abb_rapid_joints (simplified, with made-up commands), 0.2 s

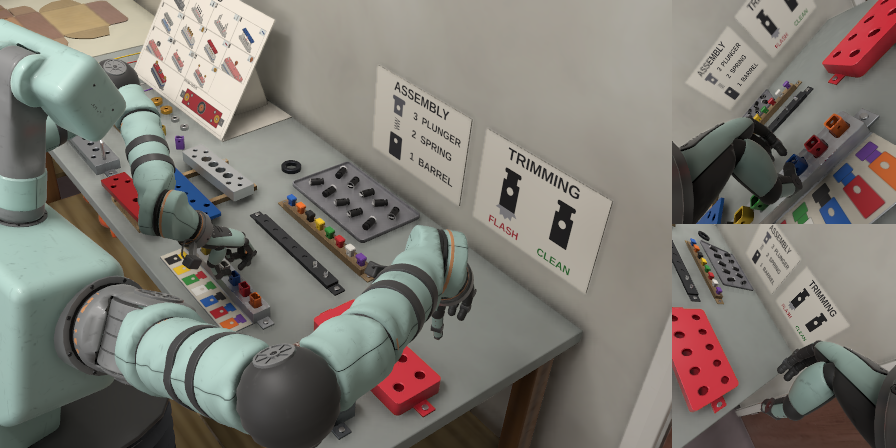R joints 68 125 -56 119 122 -51 23, 452 -425 193, 0 0 -100, 99 17 0, 37, tips 13 14 105, 18 65 105, 3 64 106. L joints 105 38 -94 131 73 -103 147, 421 0 41, 9 -2 -100, -98 17 -9, 6, tips 15 -25 90, 15 -51 92, 5 -37 55. Torso joints 160. Base. Camera -229 -843 934, 59 55 -60, 69 -72 3
T_ROB_R: MoveAbsJ [67.6,124.6,-55.9,119.0,122.2,-50.6,22.6], v10, fine, tool0;
T_ROB_R: g_MoveTo 37.5;
T_ROB_R: Set_thumb [12.9,14.5,104.8];
T_ROB_R: Set_index [18.2,64.8,105.3];
T_ROB_R: Set_middle [3.3,64.3,105.6];
T_ROB_L: MoveAbsJ [104.7,38.0,-94.4,131.0,73.5,-103.5,146.7], v10, fine, tool0;
T_ROB_L: g_MoveTo 6.1;
T_ROB_L: Set_thumb [14.8,-25.1,89.7];
T_ROB_L: Set_index [15.0,-51.0,91.6];
T_ROB_L: Set_middle [5.3,-36.6,55.2];
Set_torso [160.5];
Set_base [0.0,0.0,0.0];

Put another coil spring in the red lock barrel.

T_ROB_R: MoveAbsJ [67.6,124.5,-55.9,118.9,122.1,-50.7,22.6], v10, fine, tool0;
T_ROB_R: Set_thumb [13.0,14.2,104.8];
T_ROB_R: Set_index [18.1,64.7,106.0];
T_ROB_R: Set_middle [3.3,64.4,105.6];
T_ROB_L: MoveAbsJ [105.2,38.3,-92.7,127.6,74.1,-100.8,142.0], v100, fine, tool0;
T_ROB_L: g_MoveTo 6.7;
T_ROB_L: Set_thumb [14.8,-25.7,90.7];
T_ROB_L: Set_index [15.0,-52.7,91.6];
T_ROB_L: Set_middle [5.3,-36.6,59.2];
Set_base [0.1,0.1,0.0];
